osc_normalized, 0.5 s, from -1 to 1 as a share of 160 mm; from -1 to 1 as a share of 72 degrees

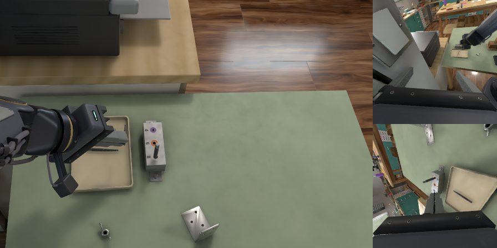R 366 -447 99, 35 -65 -67, -22 64 -73, 1. L 362 21 343, 48 -72 -51, -88 -38 -29, 110. Camera 5 -479 765, 51 -12 -85, 1 -99 14

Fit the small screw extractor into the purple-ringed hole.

[0.148, -0.134, 0.044, -0.333, 0.408, 0.471, 1.00, 0.000, 0.000, 0.000, 0.000, 0.000, 0.000, -1.00]
